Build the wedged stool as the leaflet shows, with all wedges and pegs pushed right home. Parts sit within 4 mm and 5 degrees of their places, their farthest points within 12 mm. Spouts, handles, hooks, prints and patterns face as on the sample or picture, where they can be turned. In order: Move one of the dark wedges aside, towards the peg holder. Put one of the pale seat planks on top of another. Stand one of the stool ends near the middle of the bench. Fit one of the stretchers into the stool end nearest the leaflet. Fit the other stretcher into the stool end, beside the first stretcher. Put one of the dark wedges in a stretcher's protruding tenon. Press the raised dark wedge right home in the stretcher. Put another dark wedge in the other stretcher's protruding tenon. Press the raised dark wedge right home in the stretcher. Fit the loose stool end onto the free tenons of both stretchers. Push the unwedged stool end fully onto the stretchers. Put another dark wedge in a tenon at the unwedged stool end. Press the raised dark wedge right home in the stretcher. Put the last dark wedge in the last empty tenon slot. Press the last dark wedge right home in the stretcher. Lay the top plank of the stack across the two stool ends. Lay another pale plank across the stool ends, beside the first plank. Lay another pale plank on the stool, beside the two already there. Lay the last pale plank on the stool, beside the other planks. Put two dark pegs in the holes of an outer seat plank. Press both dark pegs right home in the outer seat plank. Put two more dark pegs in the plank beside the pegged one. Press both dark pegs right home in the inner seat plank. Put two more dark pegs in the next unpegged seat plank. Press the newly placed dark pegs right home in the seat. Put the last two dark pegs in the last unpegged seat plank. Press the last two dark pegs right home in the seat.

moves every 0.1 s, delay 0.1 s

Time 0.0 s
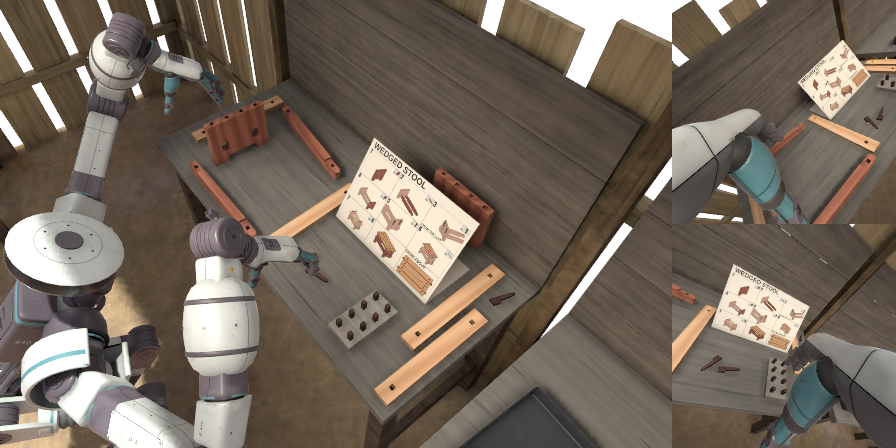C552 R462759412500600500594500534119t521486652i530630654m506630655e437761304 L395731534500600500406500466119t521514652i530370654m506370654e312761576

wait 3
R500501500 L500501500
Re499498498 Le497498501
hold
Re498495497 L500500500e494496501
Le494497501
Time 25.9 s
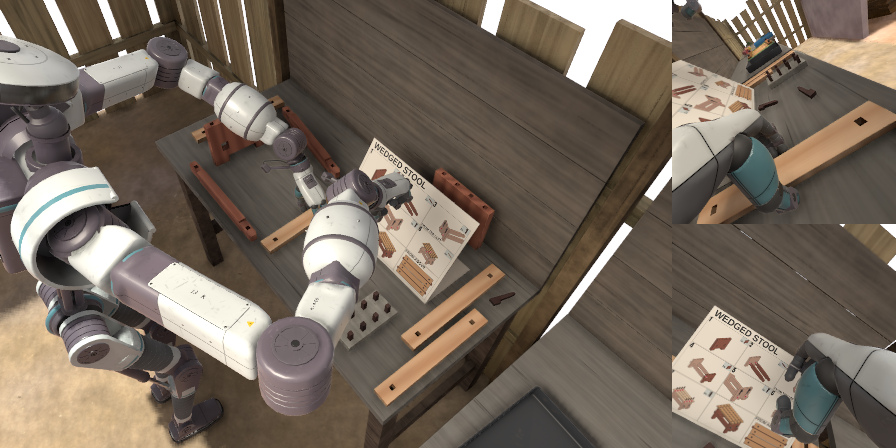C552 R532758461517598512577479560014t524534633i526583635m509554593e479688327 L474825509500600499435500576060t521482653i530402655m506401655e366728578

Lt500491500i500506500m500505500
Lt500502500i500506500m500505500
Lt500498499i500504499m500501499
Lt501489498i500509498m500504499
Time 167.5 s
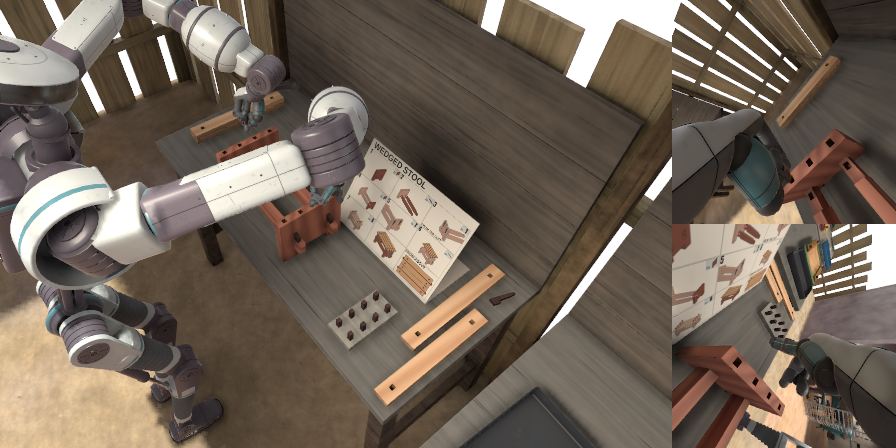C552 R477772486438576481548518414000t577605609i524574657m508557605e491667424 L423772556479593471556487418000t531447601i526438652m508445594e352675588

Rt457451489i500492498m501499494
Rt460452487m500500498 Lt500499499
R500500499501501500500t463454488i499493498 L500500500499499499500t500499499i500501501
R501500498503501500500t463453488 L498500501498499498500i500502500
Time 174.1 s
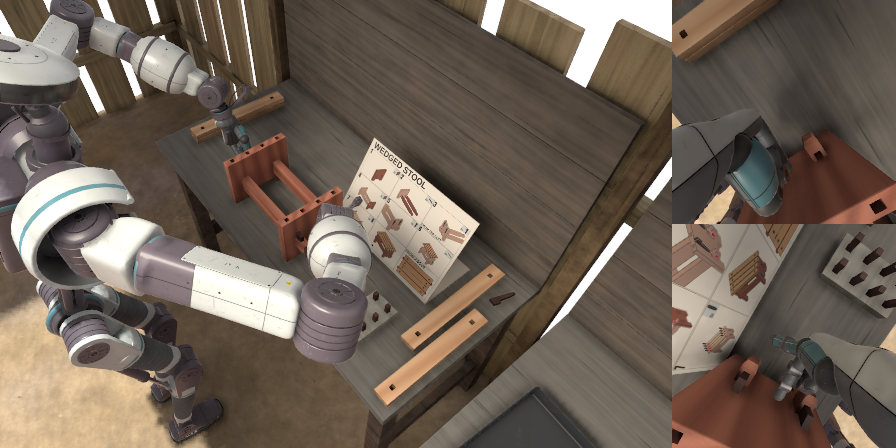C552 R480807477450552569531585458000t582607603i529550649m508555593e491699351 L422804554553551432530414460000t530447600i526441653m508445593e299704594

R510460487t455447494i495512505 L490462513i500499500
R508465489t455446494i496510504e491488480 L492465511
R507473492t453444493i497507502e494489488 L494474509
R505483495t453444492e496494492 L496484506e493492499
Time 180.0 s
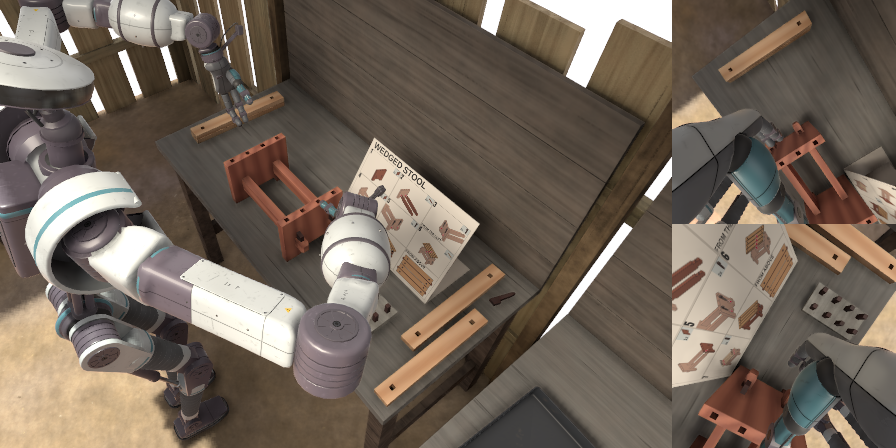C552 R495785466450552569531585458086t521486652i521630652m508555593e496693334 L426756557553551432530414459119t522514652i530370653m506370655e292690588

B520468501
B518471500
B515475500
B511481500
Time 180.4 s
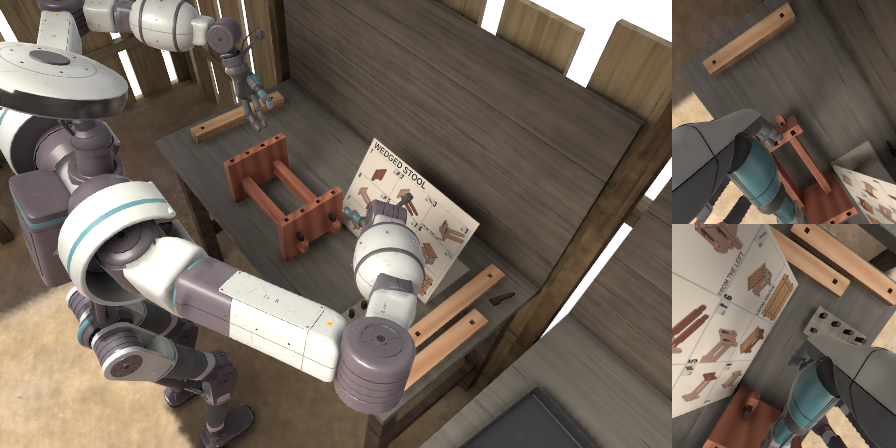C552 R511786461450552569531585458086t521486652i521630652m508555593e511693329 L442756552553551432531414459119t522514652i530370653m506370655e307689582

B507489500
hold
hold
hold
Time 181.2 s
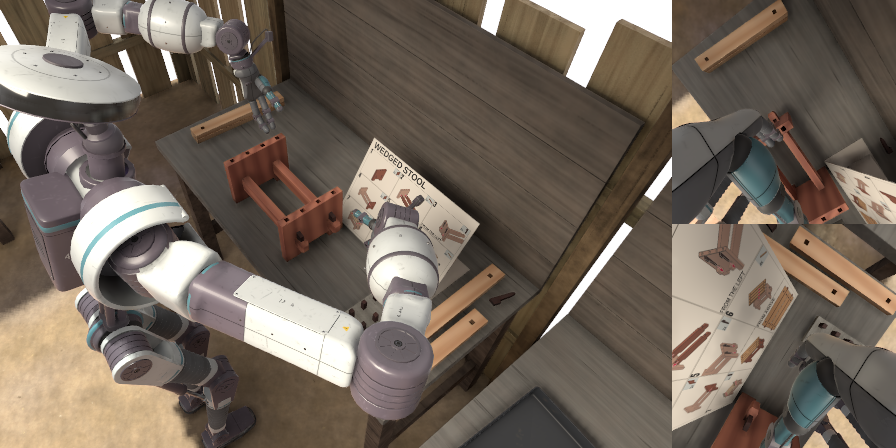C552 R516785459450552569531585458086t521486652i521630652m508555593e517693327 L447756550553551432530414459119t522514652i530370653m506370655e313689580

hold
hold
hold
hold
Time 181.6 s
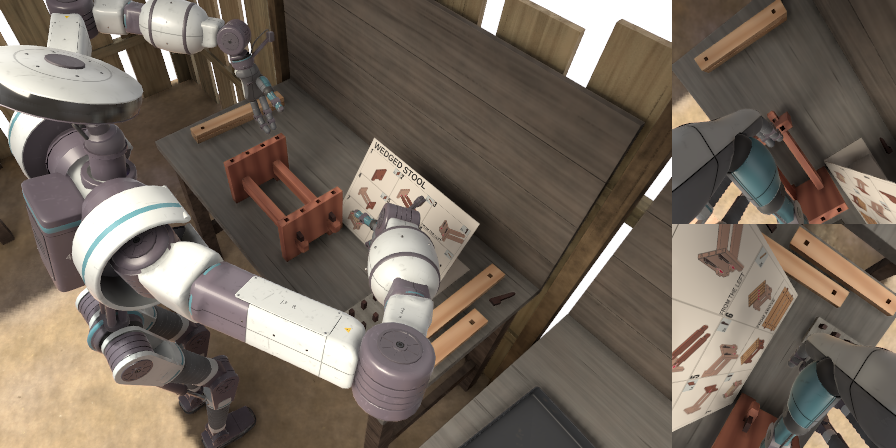C552 R516785459450552569531585458086t521486652i521630652m508555593e517693327 L447756550553551432531414459119t522514652i530370653m506370655e313689580

hold
hold
hold
hold
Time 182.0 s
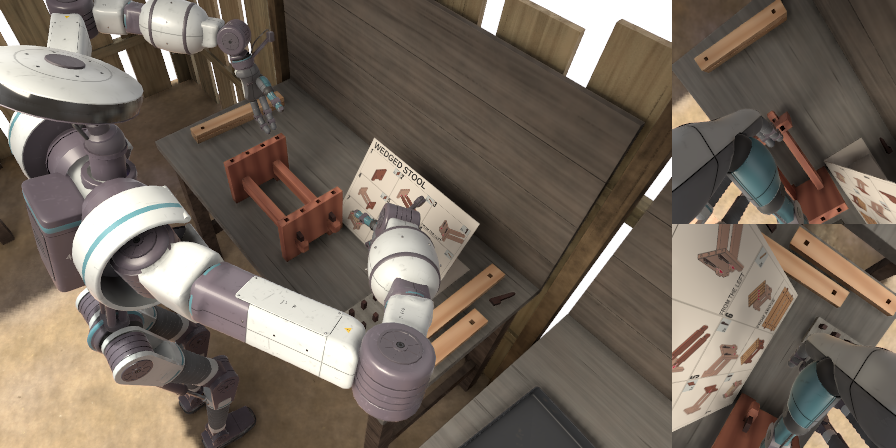C552 R516785458450552569531585458086t521486652i521630652m508555593e517693327 L448756550553551432531414459119t522514652i530370653m506370655e313689580

hold
hold
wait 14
Lt500498501i500503501
L502498501501502499500t500491502i500506501m500504500
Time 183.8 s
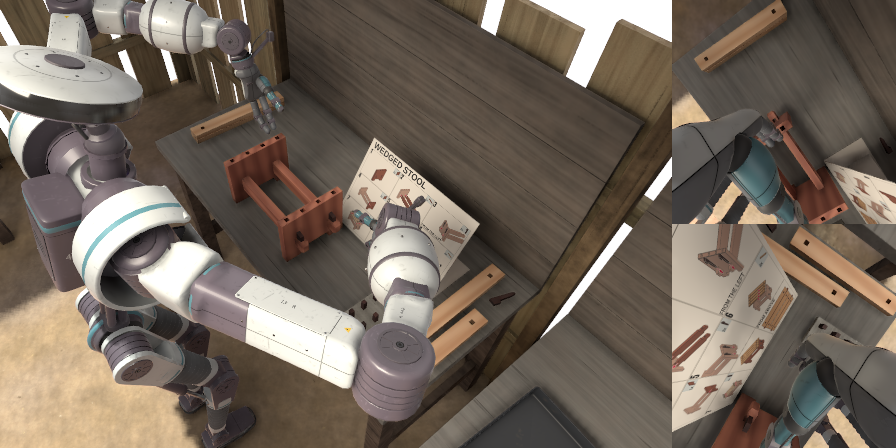C552 R516785459450552569531585458086t521486652i521630652m508555593e517693327 L448756550553551432531414459119t522513652i530370653m506370655e313689580

L505496503502504498500t500489501i500509501m500507500
L510494506503507497500t500488500i500510500m500510500
L515491508505510496500t499496500i500504500m500510500
L519488510506513495500t499497500i500504500m500505500
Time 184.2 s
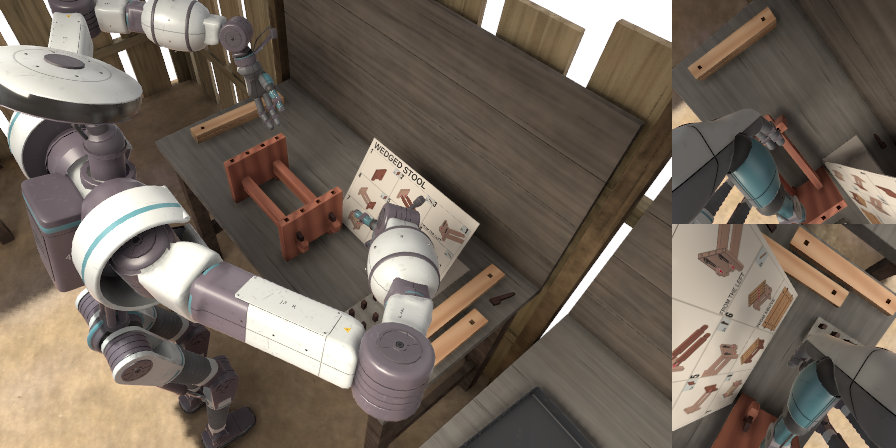C552 R516785458450552569531585458086t521486652i521630652m508555593e517693327 L450754551549551430524414454099t522500653i530382655m506379655e315689581

L521486512507515494500i500503500m500505500
L522486513507516494500t500493501m500501500
L522486512507516494500t501477500i500513501m500507500
L522485512507515493500t501500500i500501500m500501500e520494503
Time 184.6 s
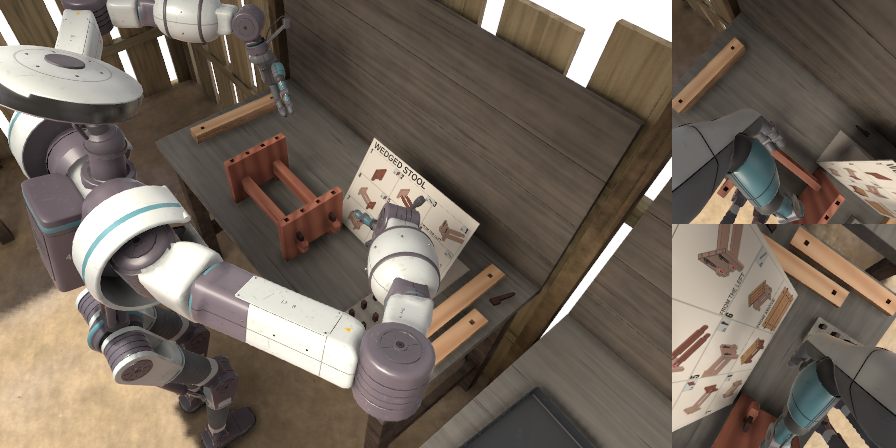C552 R516785459450552569531585458086t521486652i521630652m508555593e517693327 L459748556537555425505418442090t521495654i529386655m506384655e323688582

L522485512508515493500t500508499e519492502
L521486511508516493500m500498500e519495502
L522486510507516493500e519495501
L520493509507515494500
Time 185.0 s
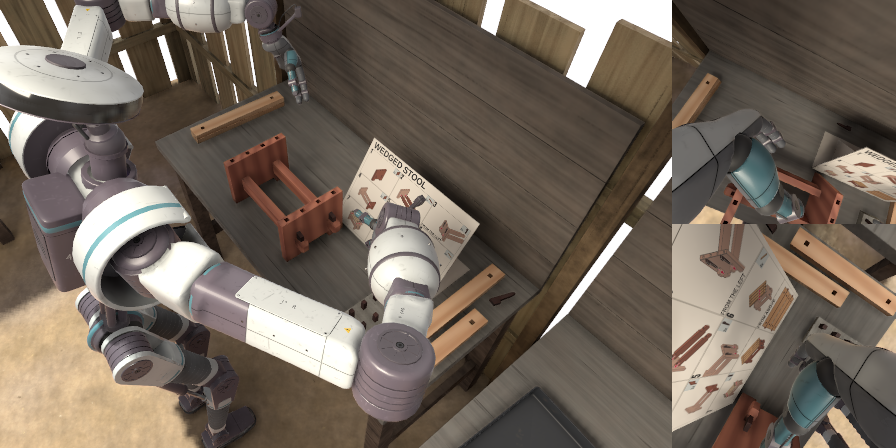C552 R516785459450552569531585458086t521486652i521630652m508555593e517693327 L468742561524561424482426435091t521498653i530386655m506385655e332685584

L520493508507515493500
L519499506507515493500
L518502504508515493500
L518503503508516493500
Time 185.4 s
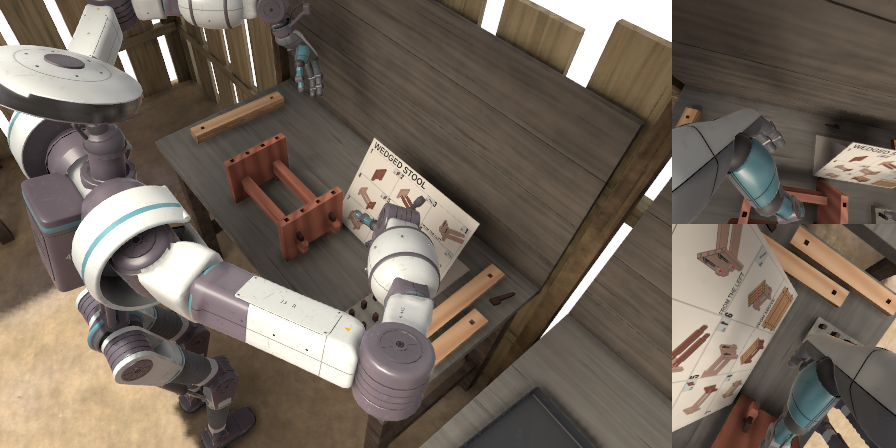C552 R516785459450552569531585458086t521486652i521630652m508555593e517693327 L476741565513566426460435435092t521498653i530386655m506385655e340685584

L517505502507516493500
L517505502507515493500
L518505502507515493500e516501500
L517505502507515493500
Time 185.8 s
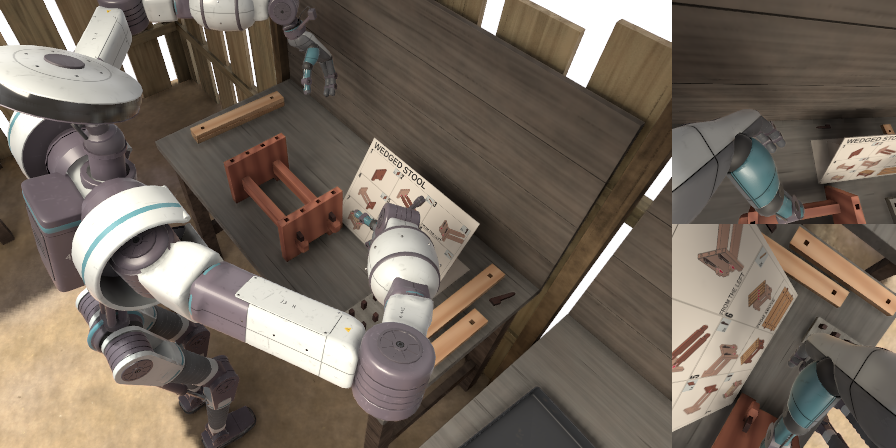C552 R516785459450552569531585458086t521486652i521630652m508555593e517692327 L483743566503574432439448440092t521498653i530386655m506385655e347687584

L517504501508516493500
L517504502508516493500
L517505501507515494500
L517506502507515494500
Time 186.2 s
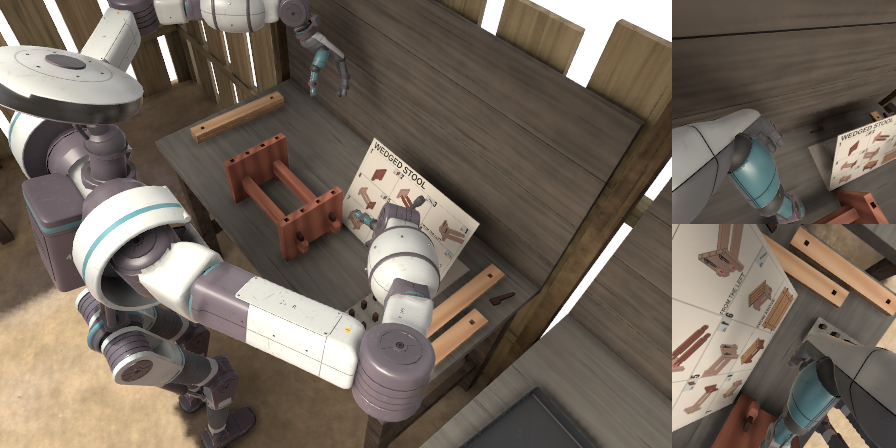C552 R516785458450552569531585458086t521486652i521630652m508555593e517693327 L490745567495581441421461452092t521498653i530386655m506385655e354688584

L517506501507516493500
L517505502507516493500
L516505501507515493500e515504497
L516505501508515493500
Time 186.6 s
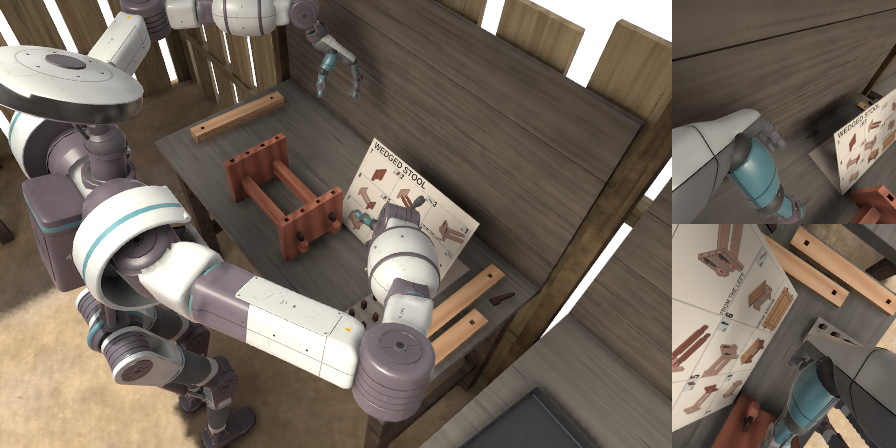C552 R516785459450552569531585458086t521486652i521630652m508555593e517693327 L497748568490587452409473469092t521498653i530386655m506385655e362692583

L516503502508516493500
L516507501507516494500
L516506501507515494500
L517505501507515493500
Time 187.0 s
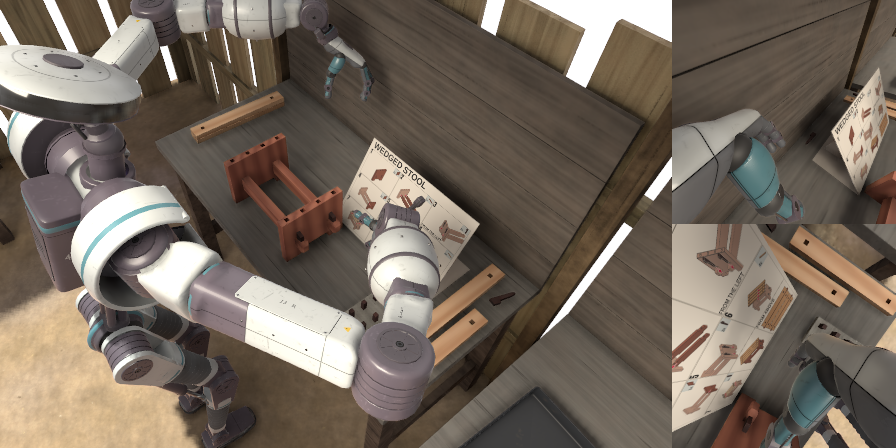C552 R516785458450552569531585458086t521486652i521630652m508555593e517692327 L504750569489593464402485489092t521498653i530386655m506385655e369694582

L516506501507516493500
L516506500507516493500
L517506499508516493500e517505496
L519509495508516494500
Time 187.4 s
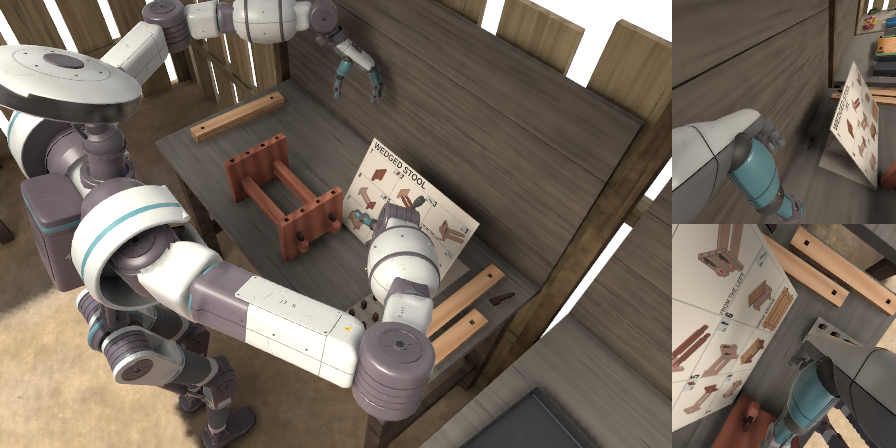C552 R516785459450552569531585458086t521486652i521630652m508555593e517692327 L511753570492597477401495512092t521498653i530386655m506385655e376699580

L522510491507515494500
L525513486507515493500
L526517484508516493500
L524524483508516494500
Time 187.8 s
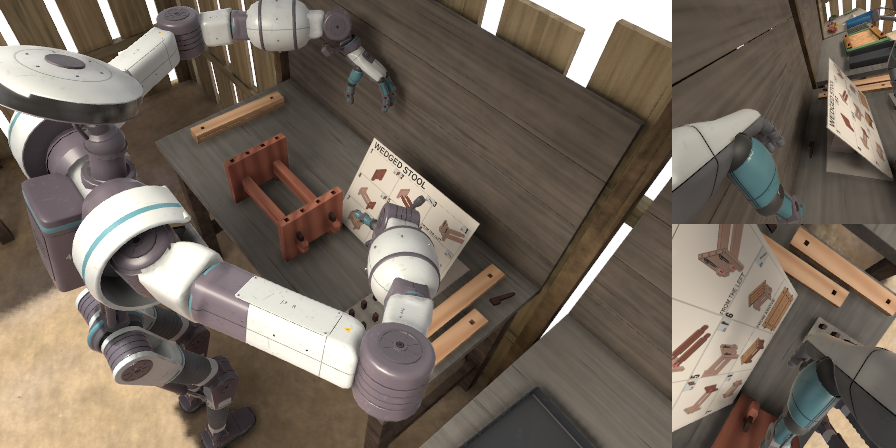C552 R516785459450552569531585458086t521486652i521630652m508555593e517693327 L521758566498599489406502534092t521498653i530386655m506385655e385702577

L521528483507515494500e521516489
L516537484507515494500e516520490
L513543485507515493500e513524490
L510550485506514494500e511529490
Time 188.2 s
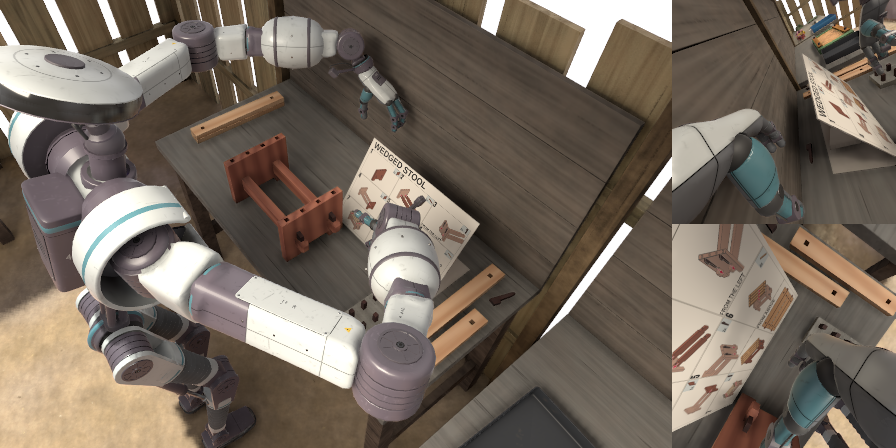C552 R516785458450552569531585458086t521486652i521630652m508555593e517692327 L530771560505600499417505556092t521498653i530386655m506385655e394710573

L510551485506514494500e511529489
L509552486507514494500e511530487
L510550485507513494500e512529485
L514546484506511495500e517527481
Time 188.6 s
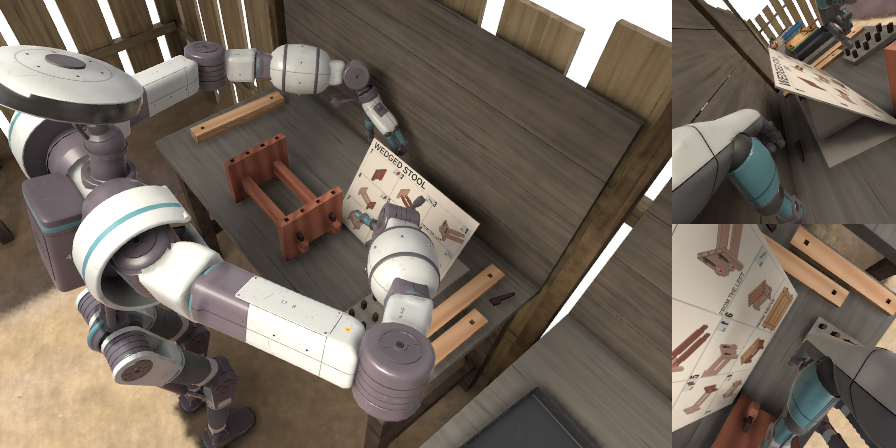C552 R516785459450552569531585458086t521486652i521630652m508555593e517693327 L534793554515599507431505572092t521498653i530386655m506385655e400723568

L519545481504510496500e523526477
L526537480503507497500e529521474
L529530479502503498500e532516471
L529523478e531511470
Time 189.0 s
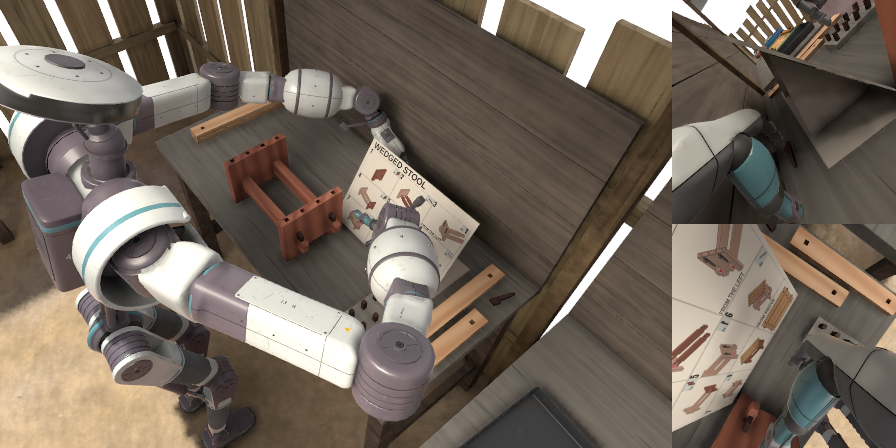C552 R516785459450552569531585458086t521486652i521630652m508555593e517693327 L544811546521597509441505581092t521498653i530386655m506385655e409733558

L526518480501500500500e529508471
L520514483e523506477
L514510487
L509505493
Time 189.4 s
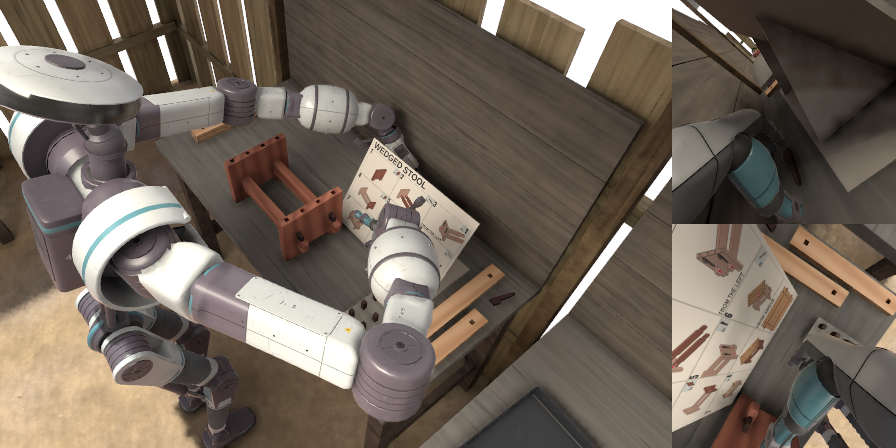C552 R516785458450552569531585458086t521486652i521630652m508555593e517693327 L554818538521597510441505581092t521498653i530386655m506385655e422738546

L505503495
L502502498
hold
hold
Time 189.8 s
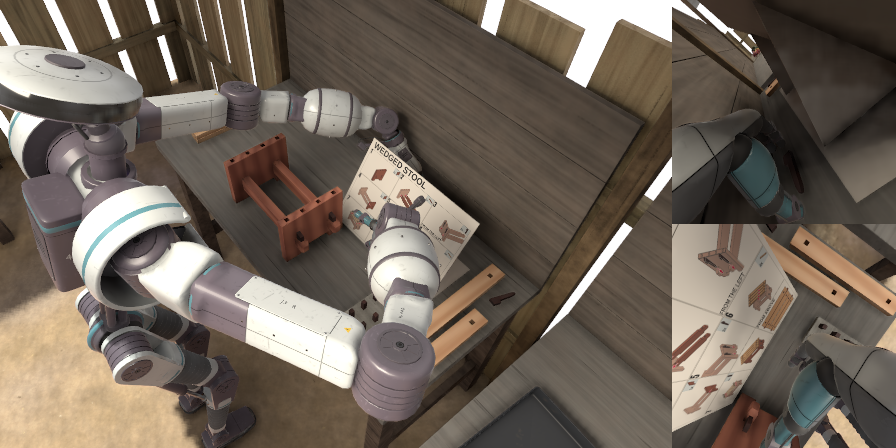C552 R516785459450552569531585458086t521486652i521630652m508555593e517693327 L556819536521597510441504581092t521498653i530386655m506385655e425738543

hold
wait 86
L500503499
L501506498
L502510497501500500500
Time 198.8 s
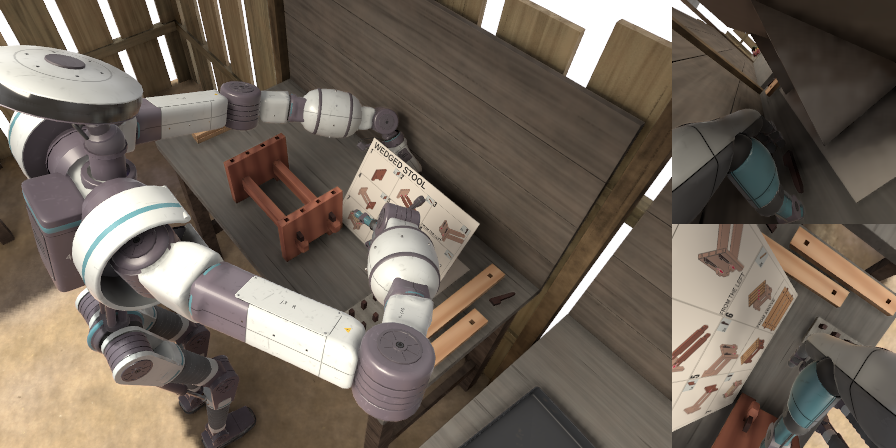C552 R516785459450552569531585458086t521486652i521630652m508555593e517693327 L556820536521597510441504581092t521498653i530386655m506385655e425739542

L503512497
L502511497
L501507497500499501500
hold
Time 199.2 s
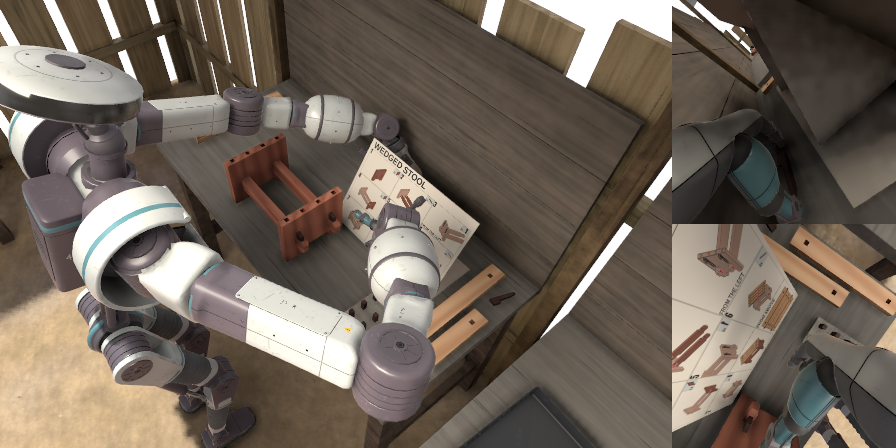C552 R516785458450552569531585458086t521486652i521630652m508555593e517693327 L557825535521597511441504581092t521498653i530386655m506385655e427741539

L500501500
L500501500
Lt500496500i500503500m500503500
Lt500492500i500506500m500507500
Lt500489500i500509500m500510500
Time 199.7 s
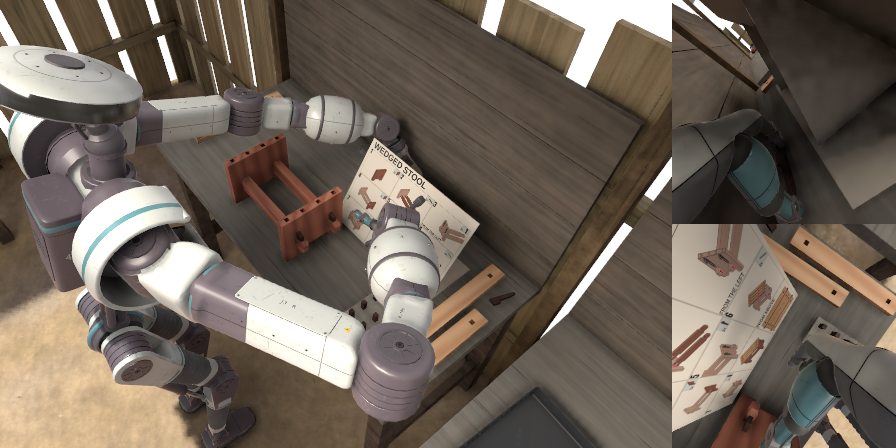C552 R516785458450552569531585458086t521486652i521630652m508555593e517693327 L557825535520597511440503580091t521498653i530387655m506386655e427741539

Lt501494500i500503500m500505500
Lt501496500i500502500m500501500
Lt501493500i500504500m500500499
Lt501491500i500506500m500501499
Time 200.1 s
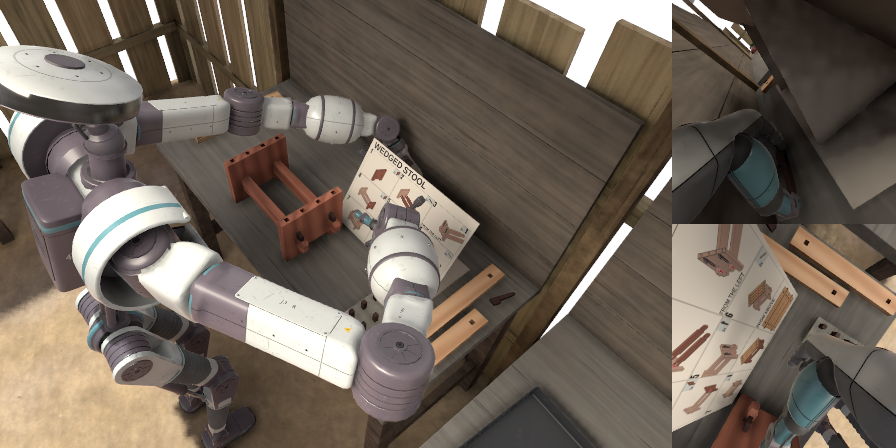C552 R516785458450552569531585458086t521486652i521630652m508555593e517693327 L557825535520597511440503580078t521491653i529393655m506394655e427741539

hold
Lt501490500i500508500m500503500
Li500509500
L500501501
L498501502t502490500m500502500
L495501505500499499500
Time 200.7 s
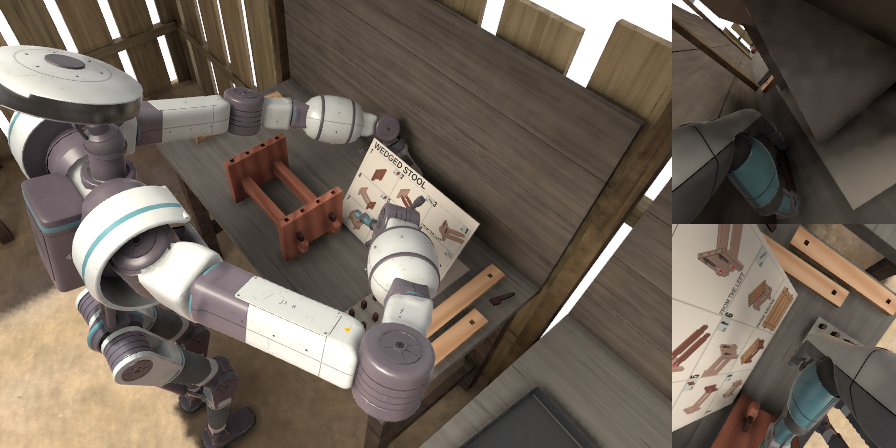C552 R516785458450552569531585458086t521486652i521630652m508555593e517693327 L557825535520597511440503580074t520489653i530393655m506396654e427741539

L492501509
L488501513500499500500
L484501515500499500500e484498516
L481501517500498500500e480498520
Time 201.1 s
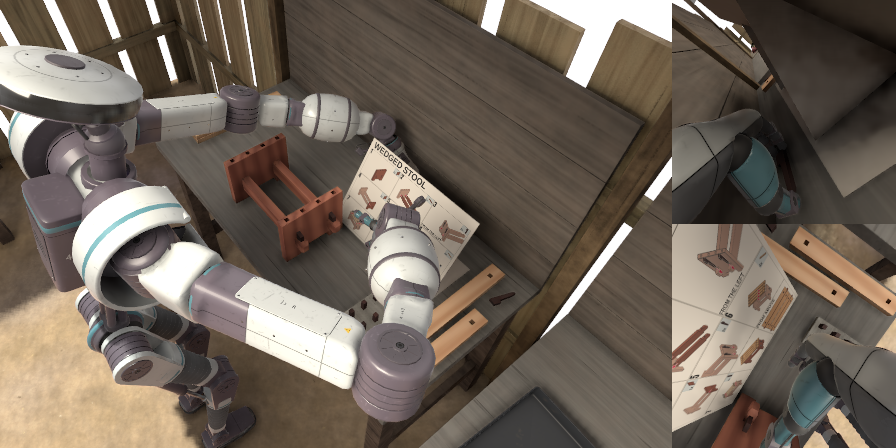C552 R516785458450552569531585458086t521486652i521630652m508555593e517693327 L554825538521597512439503580073t521489653i530393655m506397654e423741543

L478501518e477500521
L476502518499499500500e476502520
L476502520499499500500e476501519
L476502520
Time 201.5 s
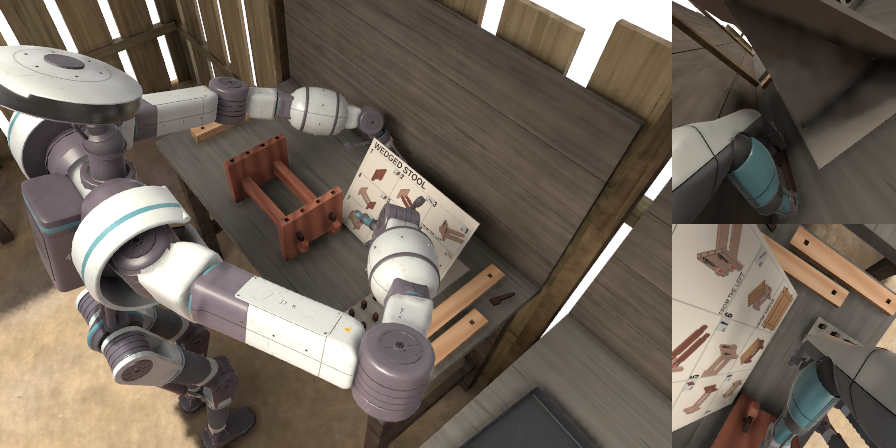C552 R516785458450552569531585458086t521486652i521630652m508555593e517693327 L545825545521597513438503578072t520488653i530394655m506397654e414740551

L476503520
L476503520500501501500
L476503520500502501500
L476503520499503500500e481500512
